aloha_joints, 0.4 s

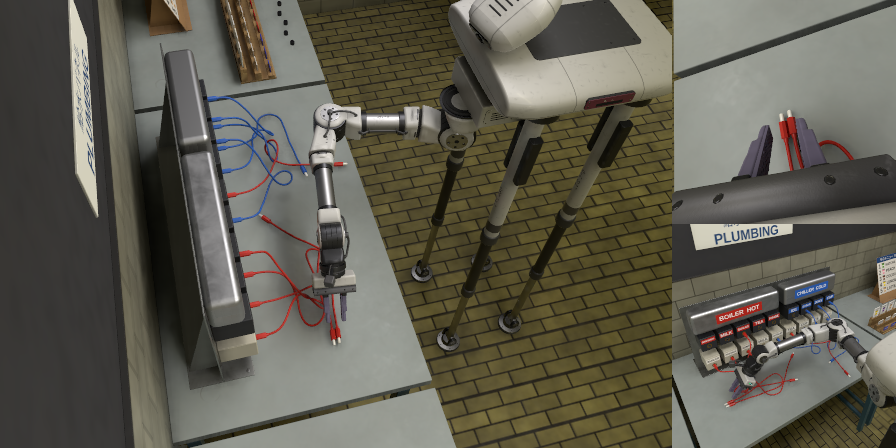R joints 21 91 -96 103 -90 45 -2, 694 394 76, 9 63 -77, 99 -12 2, 30. Torso joints 663. Base. Camera 936 1148 1640, -17 -55 -82, -97 25 3
[0.365, 1.587, -1.672, 1.794, -1.573, 0.780, -0.034, 0.28, 0.663, 0.000, 0.000, 0.000]

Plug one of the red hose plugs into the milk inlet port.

[0.362, 1.561, -1.701, 1.787, -1.602, 0.756, -0.037, 0.28, 0.663, 0.000, 0.000, 0.000]
